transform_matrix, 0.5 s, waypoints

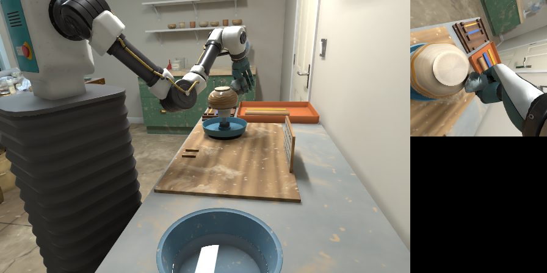R 534 -368 197, 7 -37 -93, 76 62 -20, 0, tips 15 47 121, 23 59 125, 4 56 125, -13 51 122, -28 54 109. Base. Camera -405 -890 412, 73 58 -36, 60 -80 -5
matrix: -0.652 0.755 0.066 0.534 0.686 0.625 -0.372 -0.368 -0.322 -0.198 -0.926 0.197; gripper: 0.000; thumb: 0.015 0.047 0.121; index: 0.023 0.059 0.125; middle: 0.004 0.056 0.125; ring: -0.013 0.051 0.122; little: -0.028 0.054 0.109
base: 0.000 0.000 0.000

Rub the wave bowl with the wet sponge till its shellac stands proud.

matrix: -0.290 0.952 -0.099 0.480 0.917 0.246 -0.315 -0.395 -0.275 -0.182 -0.944 0.188; thumb: 0.018 0.067 0.111; index: 0.020 0.041 0.118; middle: 0.004 0.048 0.121
